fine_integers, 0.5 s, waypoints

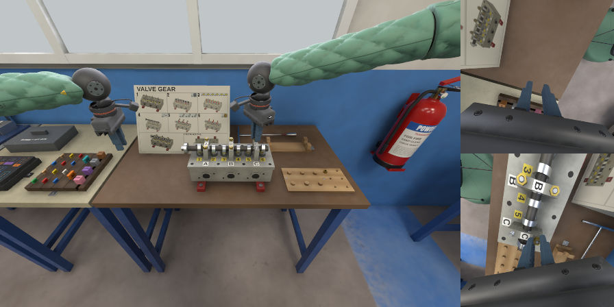R 690 -92 162, 1 0 -100, 87 50 0, 12. L 657 389 152, 0 -1 -100, -100 -9 0, 21. Base. Head 0 39. Camera 147 2 532, 77 0 -64, 0 -100 0
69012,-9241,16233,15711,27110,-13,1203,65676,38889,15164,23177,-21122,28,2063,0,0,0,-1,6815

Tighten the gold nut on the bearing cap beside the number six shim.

68990,-9165,16298,27496,15201,42,3,65668,38906,15172,23180,-21123,18,2063,2,7,0,-5,6816
